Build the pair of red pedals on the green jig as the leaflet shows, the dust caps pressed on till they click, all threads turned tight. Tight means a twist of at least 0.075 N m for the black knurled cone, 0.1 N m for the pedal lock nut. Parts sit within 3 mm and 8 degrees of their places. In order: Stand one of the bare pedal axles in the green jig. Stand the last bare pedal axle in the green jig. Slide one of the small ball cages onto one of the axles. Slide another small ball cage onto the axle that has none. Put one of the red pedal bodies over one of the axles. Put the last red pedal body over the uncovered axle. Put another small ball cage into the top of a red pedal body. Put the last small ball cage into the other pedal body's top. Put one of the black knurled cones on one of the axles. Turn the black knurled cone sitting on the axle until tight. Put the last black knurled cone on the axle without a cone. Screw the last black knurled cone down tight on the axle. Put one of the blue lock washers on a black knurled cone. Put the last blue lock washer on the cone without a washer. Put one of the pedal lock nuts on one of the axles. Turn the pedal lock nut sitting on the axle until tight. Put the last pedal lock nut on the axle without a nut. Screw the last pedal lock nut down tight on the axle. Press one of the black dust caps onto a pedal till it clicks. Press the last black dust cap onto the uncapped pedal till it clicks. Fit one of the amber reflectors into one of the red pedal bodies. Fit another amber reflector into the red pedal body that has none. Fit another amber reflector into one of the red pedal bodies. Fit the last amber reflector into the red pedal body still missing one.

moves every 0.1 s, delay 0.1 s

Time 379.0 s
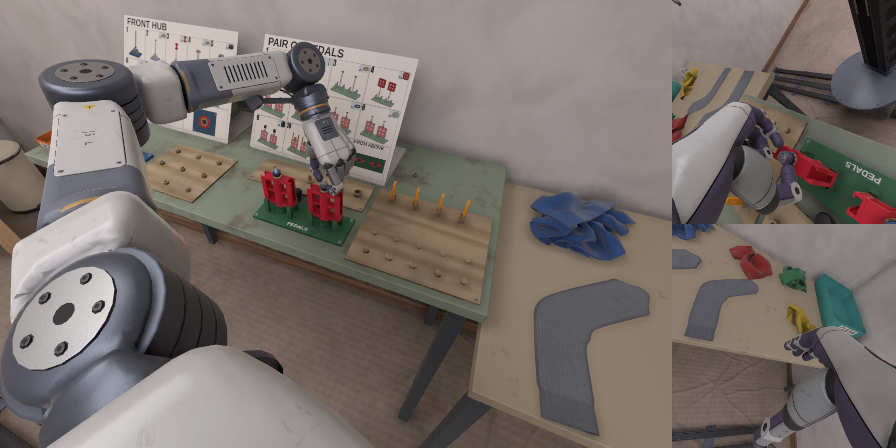C546 R642570208500600500574500567096t515488623i521606624m504606625r487607622l472604602e589543119 L494606376500600500446500584012t517473606i517434608m506457573r490459562l478460556e424549346 E547546

Lr500500502
Lr500500502
L500498500i500499500r500500502l501500502
L500491500
L501483501500499500500t500501500
L505484504500494500500
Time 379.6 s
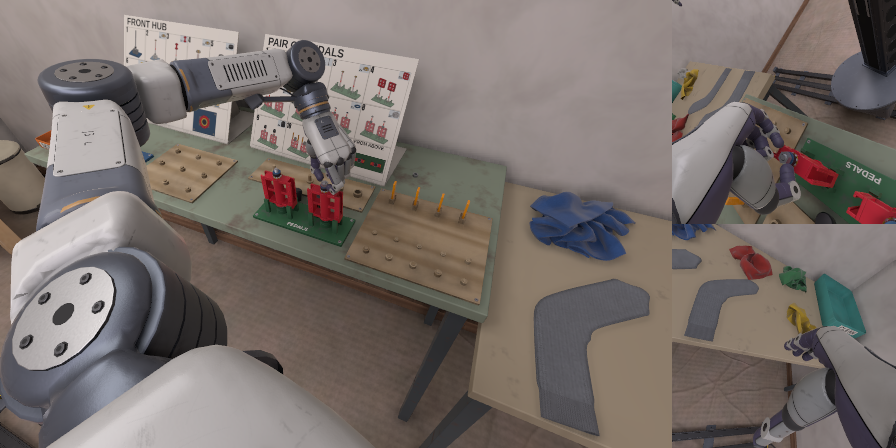C546 R642570208500600500574500567096t515488623i521606624m504606625r487607622l472604602e589543119 L494603376500600501446500584011t517472607i517434608m506457574r490459565l479461559e424548346 E547546

L510491508500488500500
L514497511500484499500e502496500
L514499513500482499500
L514499513501481499500
L515500512501481499500
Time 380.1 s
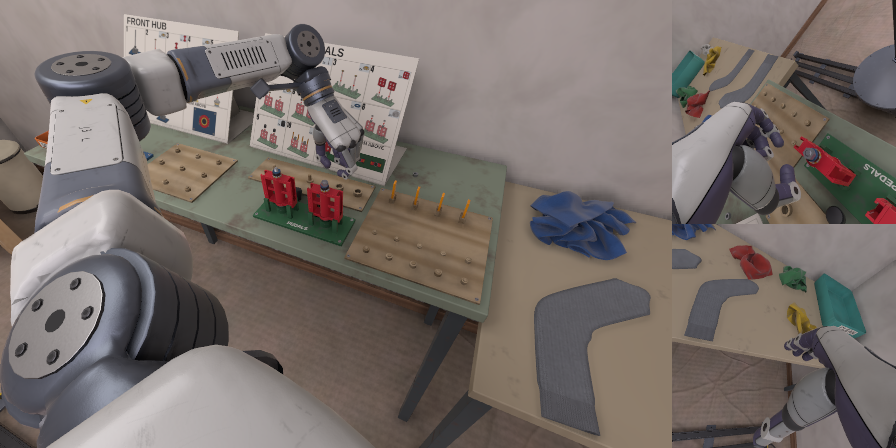C546 R642570208500600500574500567096t515488623i521606624m504606625r487607622l472604602e589543119 L500599381501600501427500568012t517472607i517434608m506457574r490459566l479460559e425547347 E547546

L515501511501482499500
L515500512501482500500
L515500512501482500500
L515500512501481499500
L515500512501481499500
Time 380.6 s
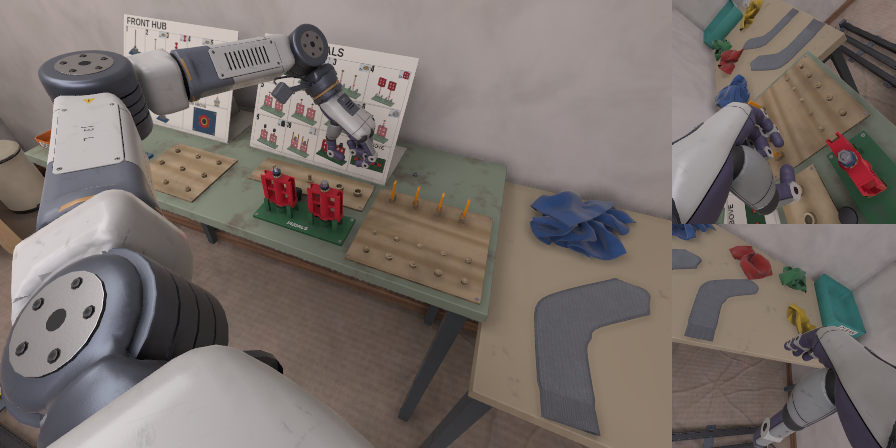C546 R642570208500600500574500567096t515488623i521606624m504606625r487607622l472604602e589543119 L508599388501600502408500540012t517472607i517434608m506457574r490459566l479460559e426547347 E547546

L514499512501482499500
L515500512502482499500e503495501
L515500512502482500500
L515500512501482500500
L515500512501481500500
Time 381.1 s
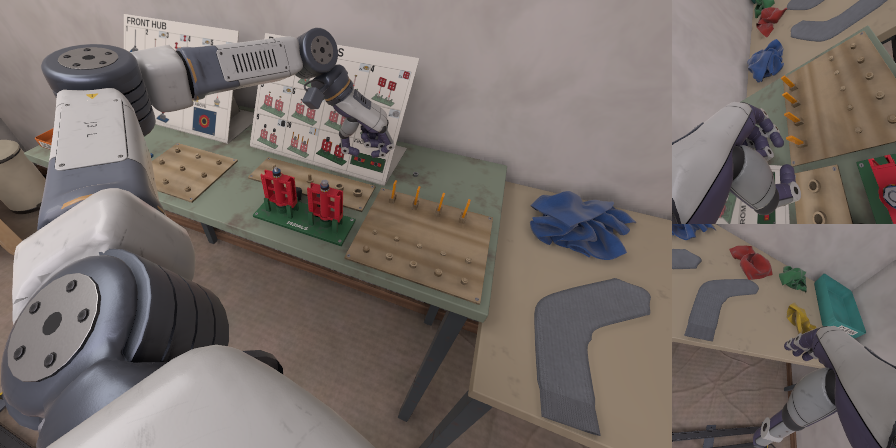C546 R642569208500600500574500567096t515488623i521606624m504606625r487607622l472604602e589543120 L517599395500600504400500503012t517472607i517434608m506457574r490459566l479460559e428545348 E547546

L515500512501481500500
L515500512501481500500
L515500512501482500500
L515500512502482500500
L515500512501482500500e514490504
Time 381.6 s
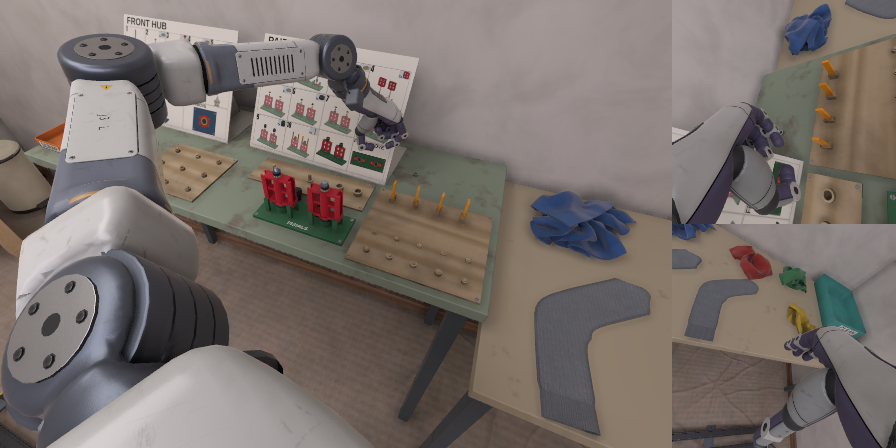C546 R642569208500600500574500567096t515488623i521606624m504606625r487607622l472604602e589543120 L525599401498600506405500470012t517472607i517434608m506457574r490459566l479460559e433542350 E547546

L515500512501481500500e517490505
L515499513501481500500e517495505
L515500512501481500500
L515501512501481501500
L515500513501481501500
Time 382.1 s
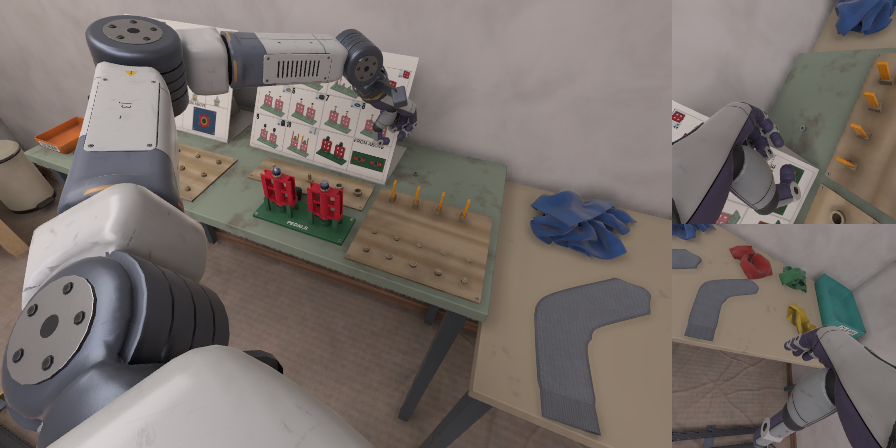C546 R642569208500600500574500567096t515488623i521606624m504606625r487607622l472604602e590543120 L532599407496600506418500442012t517472607i517434608m506457574r490459566l479460559e443538353 E547546

L515500512501482501500
L515500512501482500500
L515500512501481500500e526499504
L515500513501481501500e529502504
L515502512500482501500e532500503
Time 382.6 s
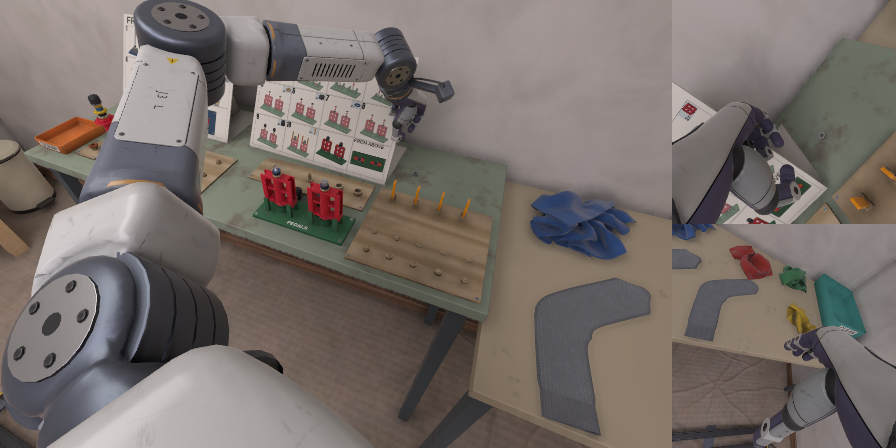C546 R642569208500600500574500567096t515488623i521606624m504606625r487607622l472604602e589543120 L540599414493600505443500418012t517472607i517434608m506457574r490459566l479460559e457536355 E547546

L516503512500482501500
L515505512501481501500
L515509513501481501500
L515516513501482501500
L515524512500483501500
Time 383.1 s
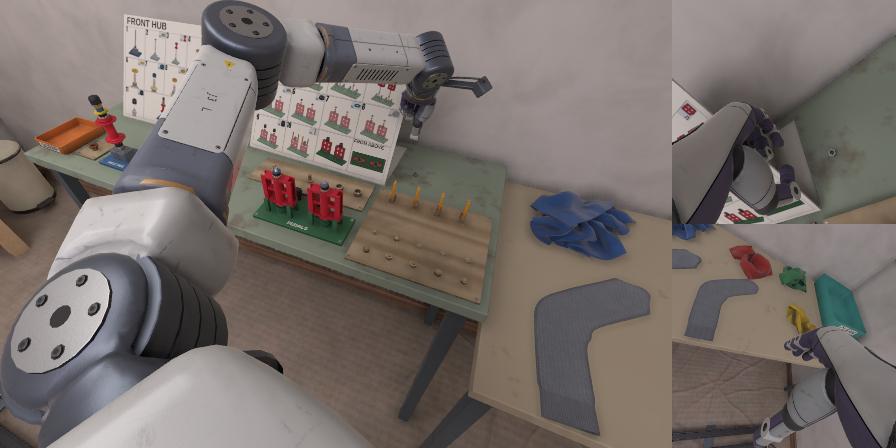C546 R642569208500600500574500567096t515488623i521606624m504606625r487607622l472604602e589543120 L549604421490599502477500403012t517472607i517434608m506457574r490459566l479460559e477538355 E547546

L511536509500487501500
L506545505501492500500e525523497
L502543502501497500500
L500533501
L500518500
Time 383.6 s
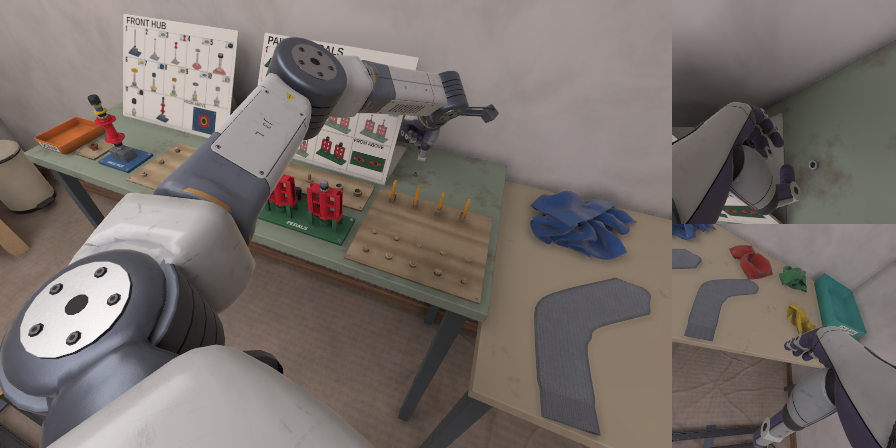C546 R642569208500600500574500567096t515488623i521606624m504606625r487607622l472604602e589543119 L552622423488599501490500401012t517472607i517434608m506457574r490459566l479460559e489549353 E547546

L500506500
hold
hold
L500509499
L500518499
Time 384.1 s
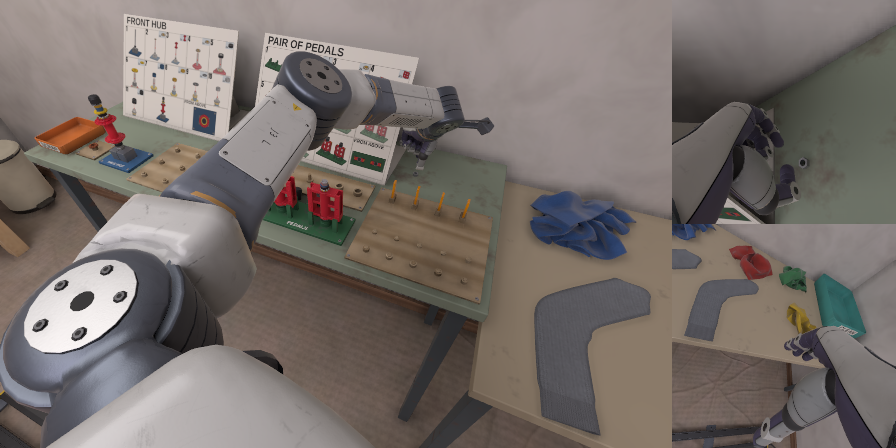C546 R642569208500600500574500567096t515488623i521606624m504606625r487607622l472604602e589543120 L552626423489599501490500401012t517472607i517434608m506457574r490459566l479460559e489551353 E547546

L501522499
L501519500
L501514500
L500509500
L500505500
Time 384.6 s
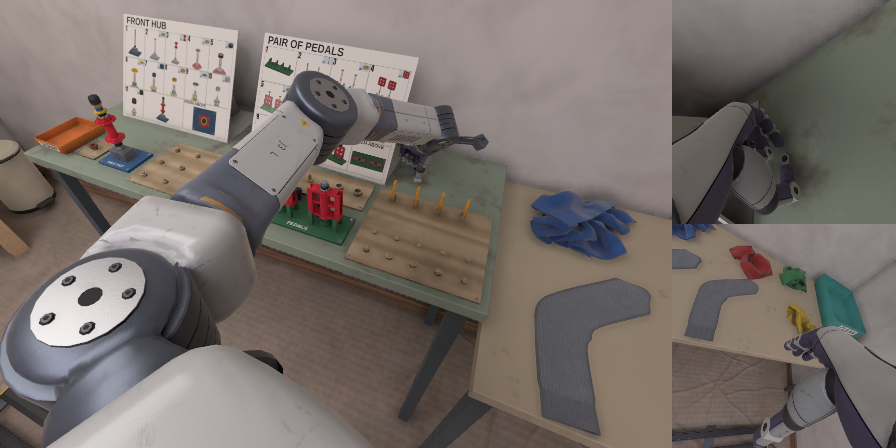C546 R642569208500600500574500567096t515488623i521606624m504606625r487607622l472604602e589543120 L552635423489599501489500401012t517472607i517434608m506457574r490459566l479460559e491556352 E547546

hold
hold
Lt501495500i501505500
hold
Li500505500
Lt500498500i500505500
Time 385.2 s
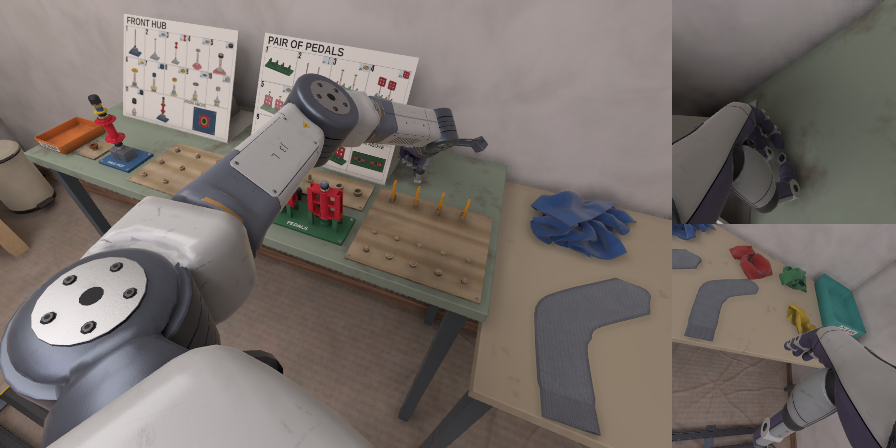C546 R642569208500600500574500567096t515488623i521606624m504606625r487607622l472604602e589543120 L552635423489599501489500401006t518468607i518438608m506457574r490459566l479460559e492557352 E547546

Li500505500
Lt500499500i501505500
Lt500502500i500501500
Lt500499498i500501498m500500499r500500499l500500499
Lt500497498i500502498m500500497r500500497l500500497
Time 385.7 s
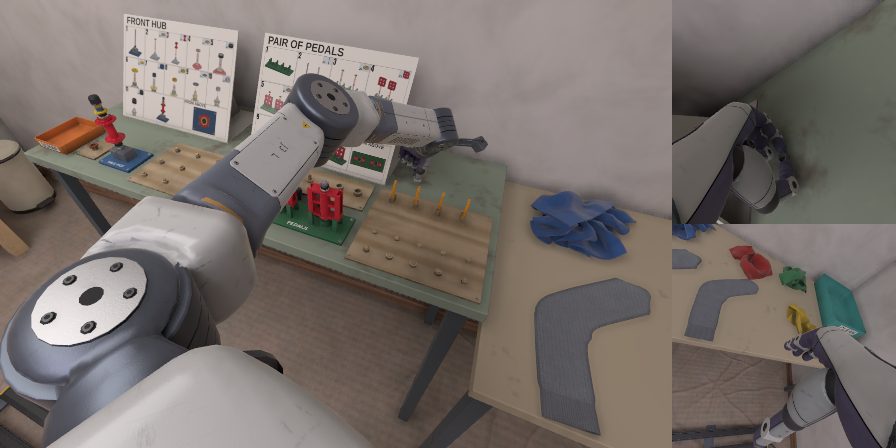C546 R642569208500600500574500567096t515488623i521606624m504606625r487607622l472604602e589543120 L552635423489599501489500401004t518468607i518442608m506457574r490459566l479460559e492557352 E547546

Lt501495498i501503499
Lm500500497r500500497
Lt500497499i500504499m500500497r500500497l501499498
Lm500500497l501499498
L500499500t500497499m500500497r500500497l501499498
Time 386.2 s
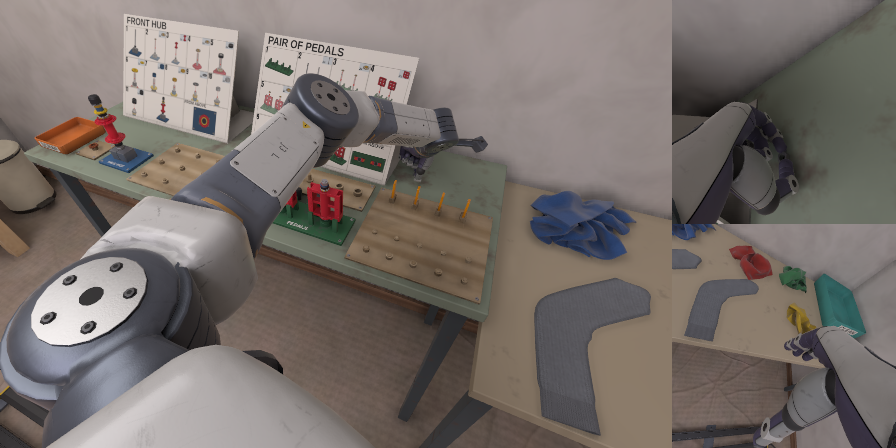C546 R642569208500600500574500567096t515488623i521606624m504606625r487607622l472604602e589543120 L552635423489599501489500401002t518466606i518442608m506456569r490459561l479460556e492557352 E547546

L501492498i501504498m500500497l500500498
L502484495e496486502
L502474491m500499498r500499498l500499498e492479503
L500468486e486475504
L494466480499501500500e473475505
